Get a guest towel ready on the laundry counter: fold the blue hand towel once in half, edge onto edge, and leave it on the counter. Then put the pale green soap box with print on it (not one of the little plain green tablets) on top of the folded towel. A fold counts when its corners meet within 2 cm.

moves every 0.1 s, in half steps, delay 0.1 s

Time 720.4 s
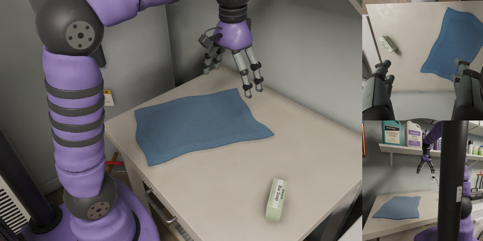C539 R519601409500600500440500580126t518426647i518574647m482574647r482426647e450544363

hold
R490504507t500506500i500494500m500494500r500506500
R475512522499504502500t500512500i500489500m500489500r500511500
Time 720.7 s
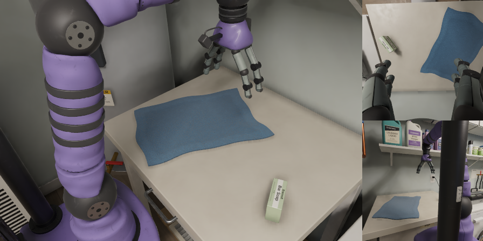C539 R518601410500600500440500580126t518426647i518573647m482573647r482427647e450544363

R456520537497506505500t500511500i500489500m500489500r500511500
R443528547498508507500t500509499i500490499m500490499r500511499
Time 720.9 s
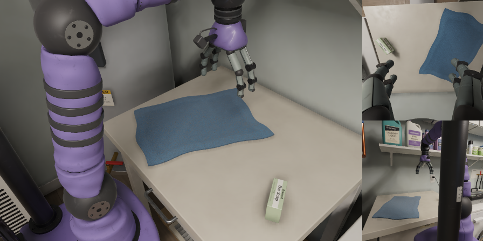C539 R515603413499600499441500581114t518435647i518565647m482565647r482435647e449544363

R432532554496510509500t500506500i500489500m500489500r500511500
R428534560496510509500t500505500i500489500m500489500r500511500
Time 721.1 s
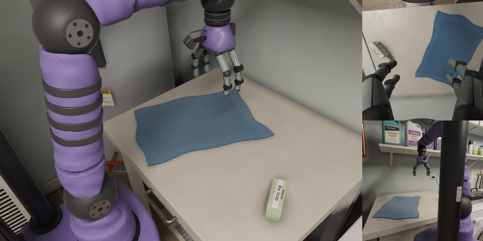C539 R508606418496600498444499583103t518440647i518559647m482559647r482441647e448544364

R426536562496510509500t500506500i500488500m500488500r500512500
R426536560496510509500t500507500i500489500m500489500r500511500
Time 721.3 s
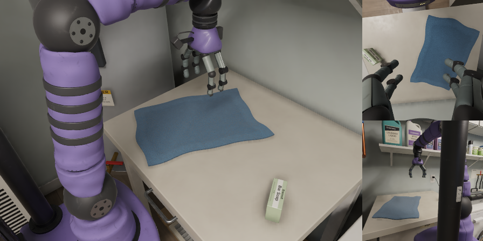C539 R499610425492600497447499585093t518443647i518552647m482552647r482448647e448544365

R426536562496510509500t500508500i500489500m500489500r500511500
R426536562496510509500t500508500i500488500m500488500r500512500
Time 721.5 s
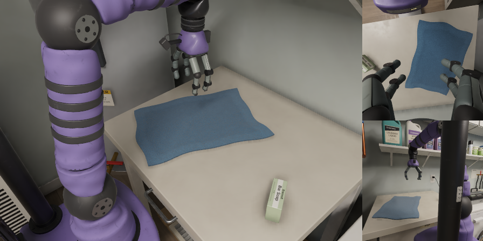C539 R491614431489599495450499587081t518448647i518546647m482546647r482455647e448544367

R426536560496510509500t500508500i500488500m500488500r500512500
R426536560496512509500t500509500i500488500m500488500r500511500
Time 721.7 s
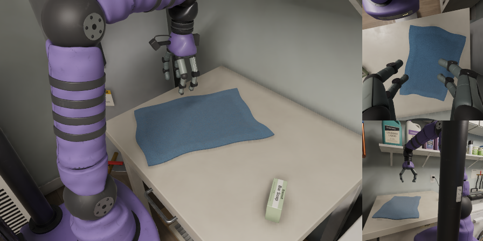C539 R482618438485599494454499589069t518453647i518539647m482539647r482462647e449545371

R426536560496512509500t500509500i500495500m500495500r500505500
R426536562498510509500t500511500i500495500m500495500r500504500
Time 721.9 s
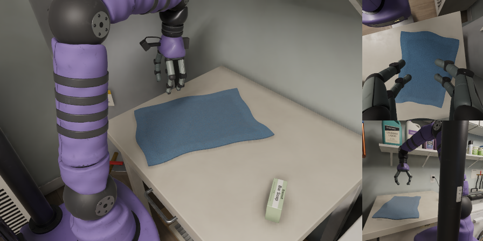C539 R474622445482598493458499591057t518459647i518532647m482532647r482468647e450546374

R426536562498510509500t500504500i500498500m500498500
R426536560496510509500t500509498i500484496m500484496r500517496
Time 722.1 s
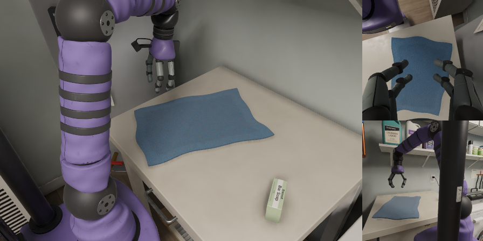C539 R465627452478597493462499592049t518465647i518530647m482530647r482469647e451547379

R428540560496510509500t500503500i500499500m500499500r500501500
R429544559496510509500i500501500m500501500r500500499
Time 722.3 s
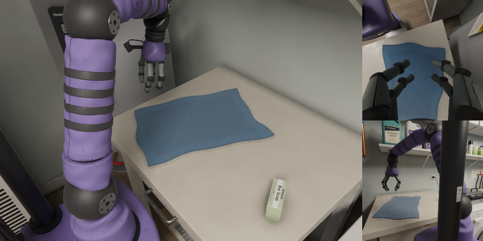C539 R455632460474596491466499594037t518469646i518522645m482522645r482478645e452550387

R433552556498510509500t500502501i500507502m500507502r500493502
R437562551498512509500t500502500
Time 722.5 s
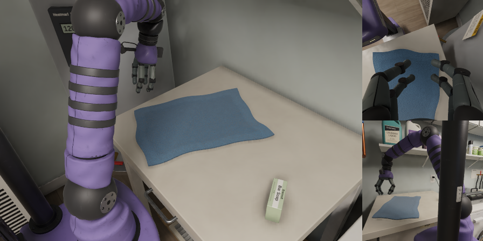C539 R447638466470595491470500595042t518469647i518527646m482527646r482473646e453553393

R449568541498508507500i500502500m500502500r500498501
R464572529499504502500
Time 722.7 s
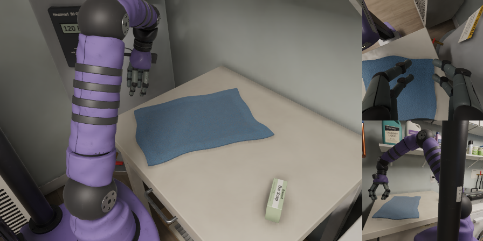C539 R442643470468594491473500596042t518471647i518529647m482529647r482471647e453555396

R480564516501502502500
R491550507
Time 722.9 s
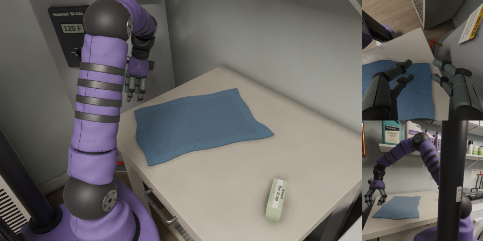C539 R438653473467594491474500597042t518471646i518529647m482529647r482471647e454559403

R498532501
R500514500
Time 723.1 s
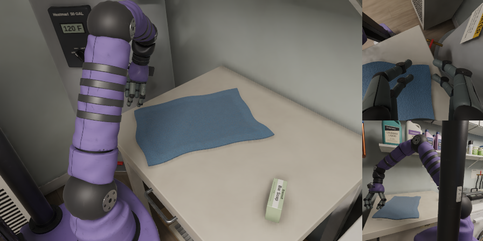C539 R438657473467594491474500597042t518471646i518529647m482529647r482471647e454560405

hold
hold
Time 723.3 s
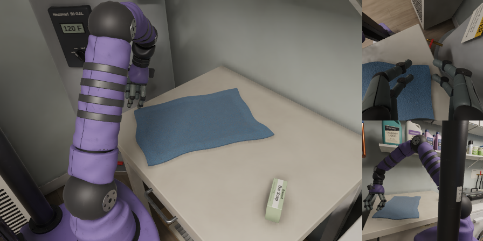C539 R438657473467594491474500597042t518471646i518529647m482529647r482471647e454560405

R502500499
R502514499498500499500
R502530501
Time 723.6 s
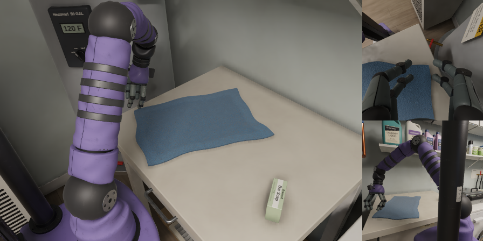C539 R438657473467594491474500597042t518471646i518529647m482529647r482471647e454560405

R503542503498498499500
R503544503498498499500
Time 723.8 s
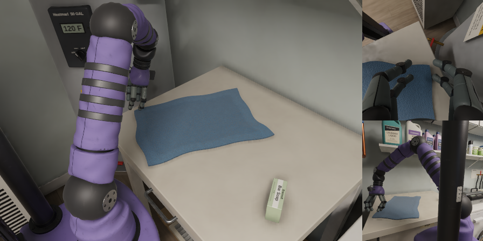C539 R438661473467594490474501597042t518471646i518529647m482529647r482471647e455562406

R503538503
R502526501
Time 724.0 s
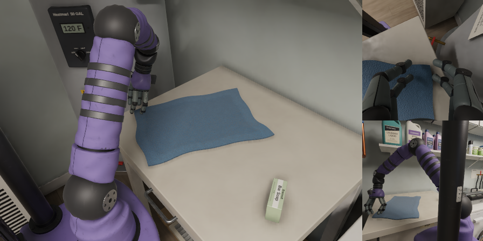C539 R439666474468594489473502596042t518471646i518529647m482529647r482471647e456564409

R502512499
R502510499500500500500
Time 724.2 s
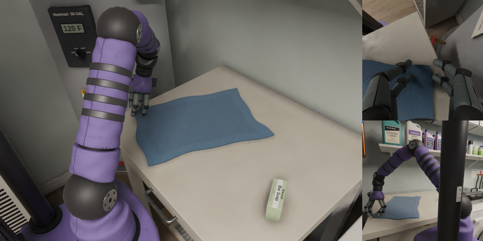C539 R439668474468594489473502596042t518471646i518529647m482529646r482472646e456565410

hold
R502508499r500499501
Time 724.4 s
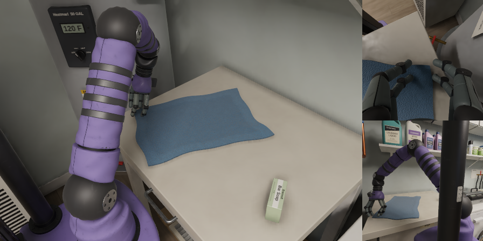C539 R439668474468594489473503596042t518471646i518529647m482529646r482471646e456565411

Rt500502500i500497500m500498501r500501501
R502506499t500505500i500495500m500496500r500504500
R503504497m500496500
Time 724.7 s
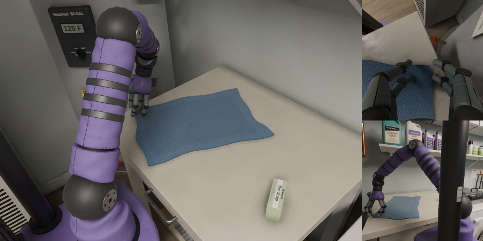C539 R439668474468594489473503596040t518472646i518528646m482529646r482471646e456565411

R503504495t500505500i500495500m500495500
R503502495t500505500i500495500m500495500r500504501
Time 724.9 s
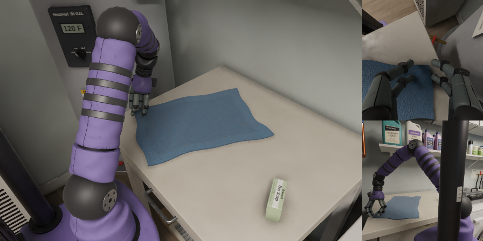C539 R439668473468594488473503596033t518475646i518525646m482527646r482473646e456565410

R503502495t500505500i500495500m500495500
Rt500505500i500495500m500495500r500503501
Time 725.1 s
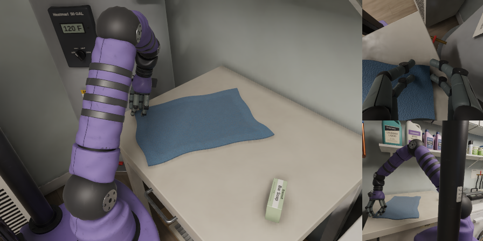C539 R439668473468594488473503596027t518479646i518522646m482524646r482475646e456565410

R501504498t500505500i500495500m500495500r500504501
R501504498t500505500i500495500m500495500
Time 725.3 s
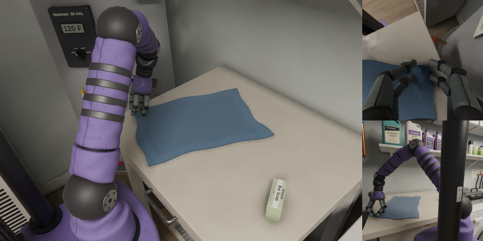C539 R439668473468594488473503596020t518482646i518518646m482521647r482477646e456565410

R501504498t500505500i500495500m500495500r500504500
R501504496t500505500i500495500m500495500r500504500
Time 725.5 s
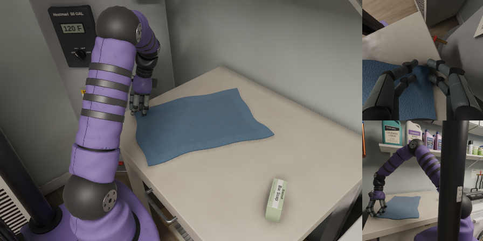C539 R439668472468594488473503596015t518485646i518516647m482519647r482478646e456565410

R501504496t500505500i500495500m500495500r500504500
R501504498t500505500i500495500m500494500
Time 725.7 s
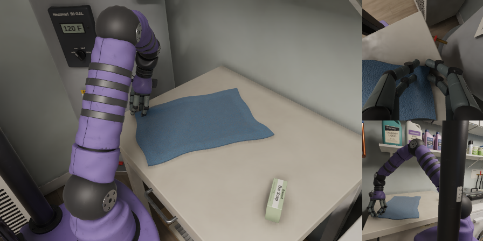C539 R440668472468594488473503596009t518488646i518513647m482518647r482480646e456564409

R501504498t500505500i500495500m500494499r500503501
R503504495t500505500i500495500m500493499r500504501
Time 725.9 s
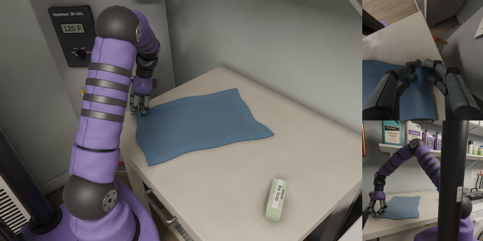C539 R440668472468594489473503596003t518491646i518511647m482516648r482481646e456564409

Rt500505500i500495500m500493499
R501504496t500505500i500495500m500493499r500504501
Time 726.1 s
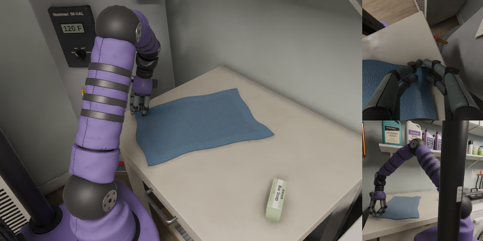C539 R440668471468594489473503596000t518494647i518508647m482515648r482482646e456564409

R501504496t500505500i500494500m500492499r500499501
R501504496t500505499i500493499m500494498r500499500
